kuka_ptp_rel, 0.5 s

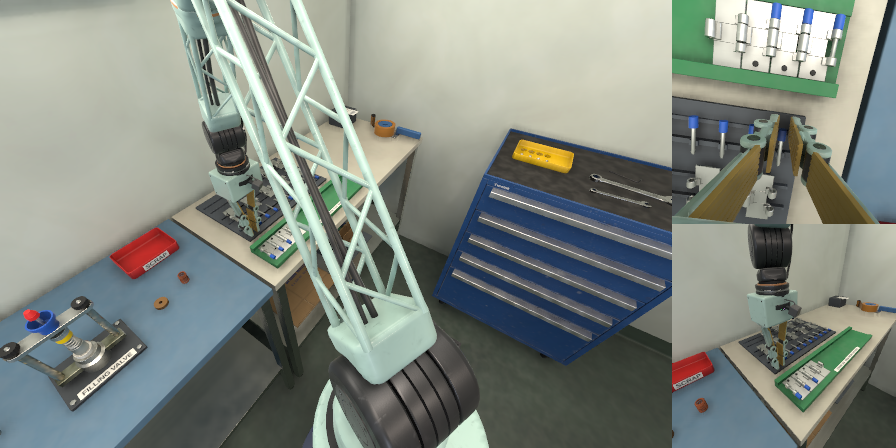R joints 22 40 116 0 24 -23, 663 -251 39, 0 0 -100, -2 100 0, 16. Torso joints 153. Camera 27 143 726, 42 -58 -70, -81 -58 0

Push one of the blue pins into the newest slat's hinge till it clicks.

PTP_REL {A1 0.06, A2 -0.45, A3 0.12, A4 0.14, A5 0.28, A6 -0.22}
GRIP(0.3)
